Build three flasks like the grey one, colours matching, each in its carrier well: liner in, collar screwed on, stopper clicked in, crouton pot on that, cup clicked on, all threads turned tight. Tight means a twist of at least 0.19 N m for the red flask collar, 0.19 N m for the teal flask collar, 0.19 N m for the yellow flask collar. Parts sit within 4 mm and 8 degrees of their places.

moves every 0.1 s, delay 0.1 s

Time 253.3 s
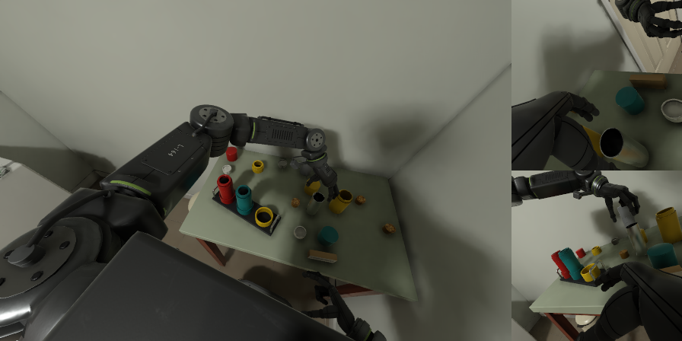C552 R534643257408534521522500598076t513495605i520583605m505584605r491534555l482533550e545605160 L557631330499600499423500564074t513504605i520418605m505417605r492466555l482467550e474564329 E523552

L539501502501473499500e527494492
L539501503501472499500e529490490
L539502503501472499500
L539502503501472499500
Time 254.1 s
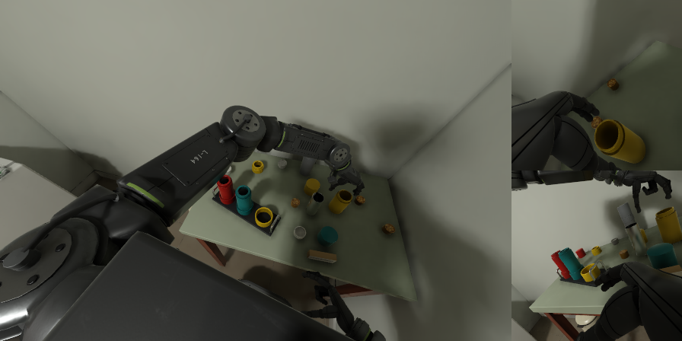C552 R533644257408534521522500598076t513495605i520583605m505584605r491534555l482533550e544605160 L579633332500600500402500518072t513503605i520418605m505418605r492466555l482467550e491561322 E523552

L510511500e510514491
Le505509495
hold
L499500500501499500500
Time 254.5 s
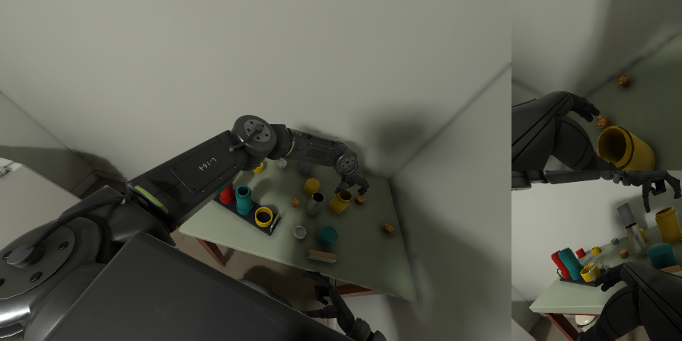C552 R533643257408534521522500598076t513495605i520583605m505584605r491534555l482533550e544605160 L586636333500600499400500503072t513503605i520418605m505418605r492466555l482467550e496564319 E523552

hold
hold
hold
L498507499e499512499
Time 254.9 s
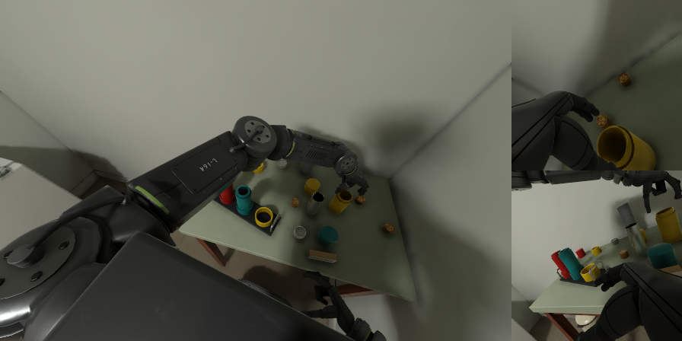C552 R533643257408534521522500598076t513495605i520583605m505584605r491534555l482533550e544605160 L586636333500600500400500502072t513503605i520418605m505418605r492466555l482467550e496564319 E523552

L498514500e499520496
L498523500e499528492
L498527500t500498500i500503500m500502500e502530489
L498528499t500495500i500505500m500505500e503530488
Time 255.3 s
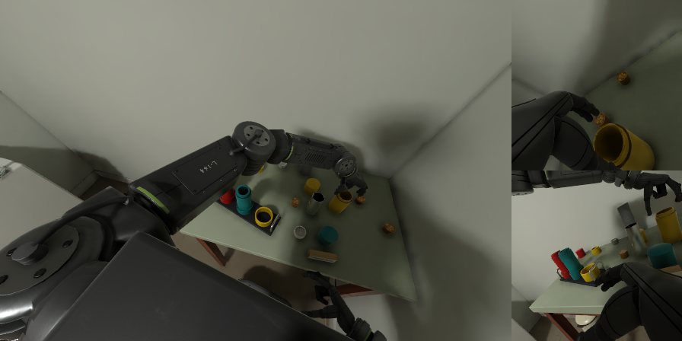C552 R534643257408534521522500598076t513495605i520583605m505584605r491534555l482533550e545605160 L586639333500600500400500502072t513503605i520418605m505418605r492466555l482467550e496568318 E523552

L498524499i500505500e503527488
L498517499t500496500i500505500m500505500e502520490
L498509499500501500500t500496500i500505500m500505500e501513493
Lt500496500i500505500m500505500
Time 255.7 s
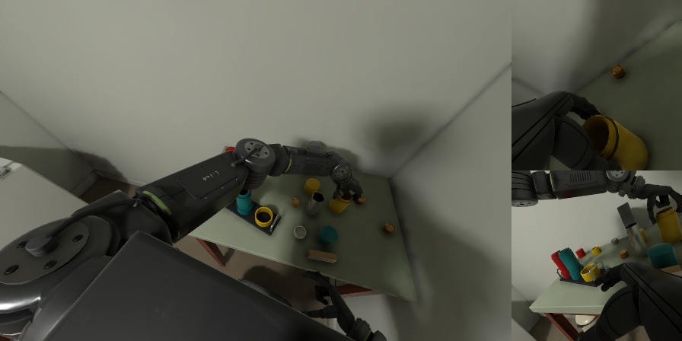C552 R533643257408534521522500598076t513495605i520583605m505584605r491534555l482533550e544605160 L586647333500600500400500502062t513498605i520424605m505423605r492466555l482467550e496576314 E523552

Lt500496500i500505500m500505500
Lt500496500i500505500m500505500
Lt500501500i500499500m500505500
Lt500492500i500503500m500503499r500500499
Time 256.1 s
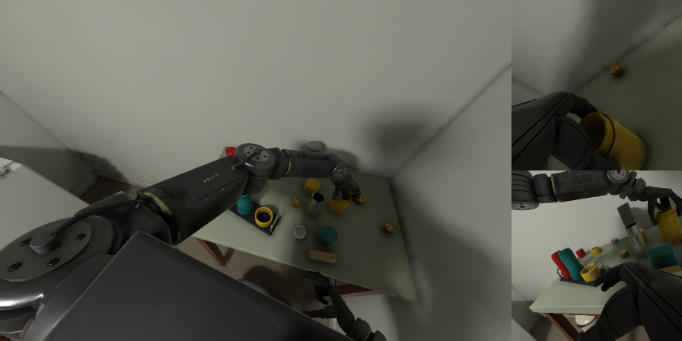C552 R533643257408534521522500598076t513495605i520583605m505584605r491534555l482533550e544605160 L586648333500600500400500503054t513495605i520429605m505429606r492466555l482467550e497578314 E523552

Lt500482499i499507500m500506499r500500498l500500498
Lt501474497i499512499m500509498r500500497
L499499500t501476497m500510498l501500498
Lt501476497i499513499m500512498r500500498l501499498
Lr500500498
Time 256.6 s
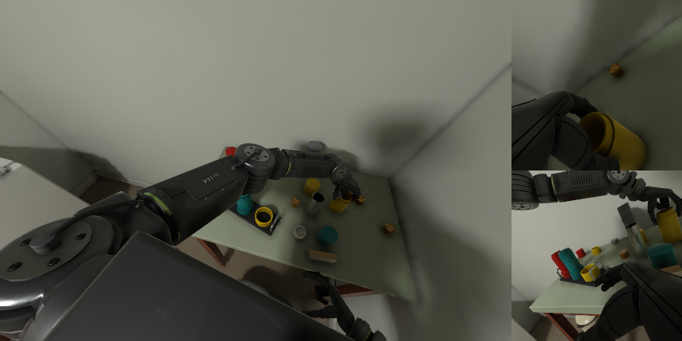C552 R534643257408534521522500598076t513495605i520583605m505584605r491534555l482533550e545605160 L586648333500600500400500503051t513493605i520429605m505429605r492466553l482467548e497578314 E523552

Lr500500498l500500498
L498497499
L498488499r500500498l500500498
L498475499e490492511
L497457499e484486517
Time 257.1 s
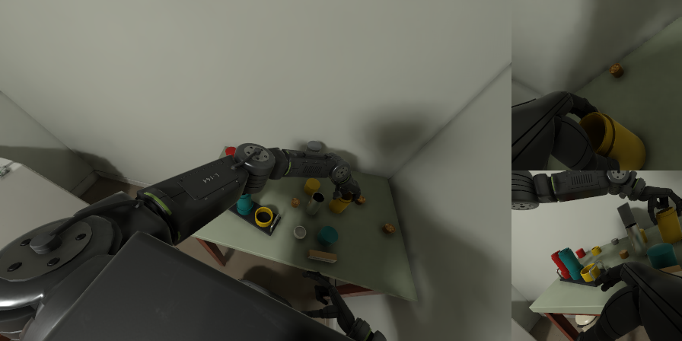C552 R533643257408534521522500598076t513495605i520583605m505584605r491534555l482533550e544605160 L586647333500600500400500503051t513493605i520429605m505429605r492467550l482467545e496578314 E523552

L495441499500501499500r500499498l500499499
L488431499500503499500
L479429497500506500500
L464436493500510500500
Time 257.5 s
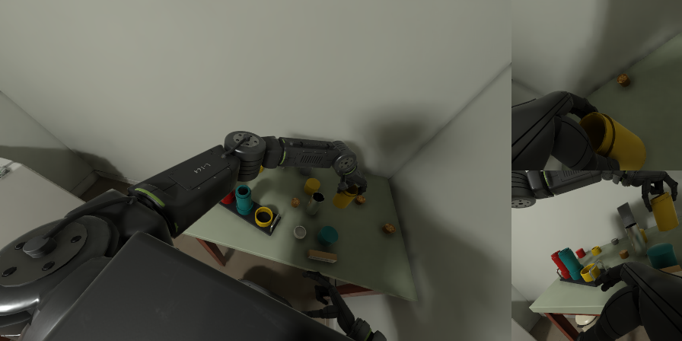C552 R533643257408534521522500598076t513495605i520583605m505584605r491534555l482533550e544605160 L585633333500600500400500504051t513493605i520430605m505430605r492466548l482466544e491572320 E523552

L451447491500515500500r499499499l500499499
L438463489500519500500
L429477488499522500500e435491520
L424490487499523501500
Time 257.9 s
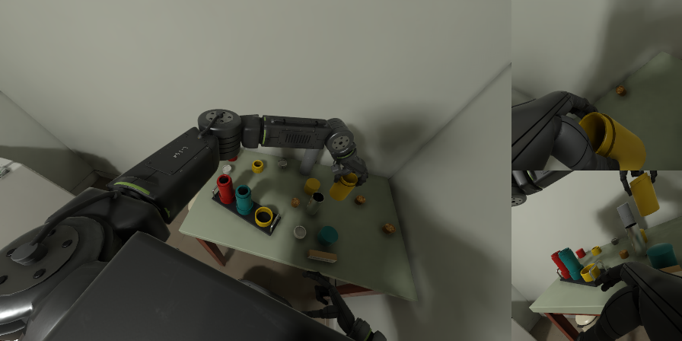C552 R533643257408534521522500598076t513495605i520583605m505584605r491534555l482533550e544605160 L573616331501600501401500516051t513493605i520430605m505430605r491465547l482465543e477564328 E523552

L423499486499523501500
L423504486499524501500
L423507486499524501500
L423508486499524501500
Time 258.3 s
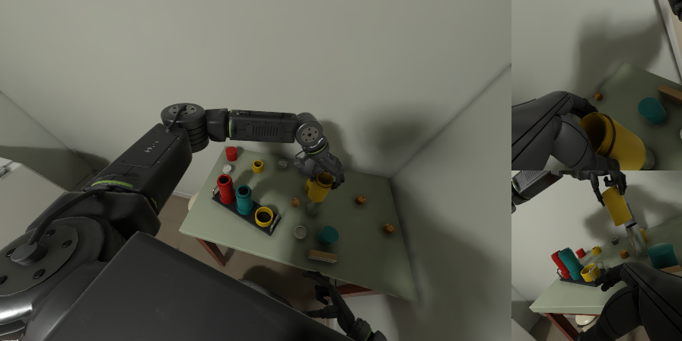C552 R534643257408534521522500598076t513495605i520583605m505584605r491534555l482533550e545605160 L551613327501600501408500538051t513493605i520430605m505430605r491465547l482465543e457564332 E523552

L423511486499524501500e439507491
L424516486499524501500e442506488
L427522486499523501500e447506486
L435533487499520501500t502476497r500499500e455509485
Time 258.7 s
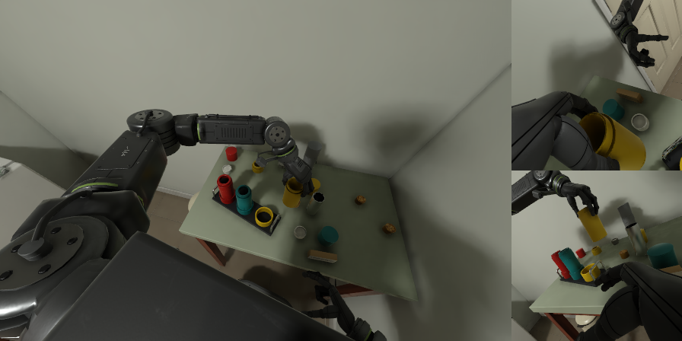C552 R534643257408534521522500598076t513495605i520583605m505584605r491534555l482533550e545605160 L531616324501600501418500557051t513493605i520430605m505430605r491465547l482465543e438566330 E523552

L446542489499517500500
L463544492499512501500
L478539495
L490526497
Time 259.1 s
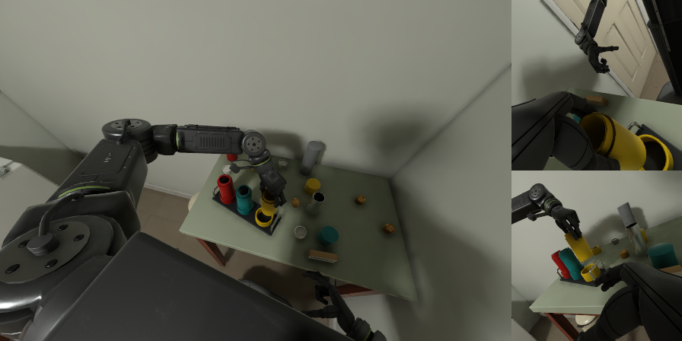C552 R534643257408534521522500598076t513495605i520583605m505584605r491534555l482533550e545605160 L511627321501600501433500574051t513493605i520430605m505430605r491464547l482465543e426570326 E523552

hold
hold
hold
hold
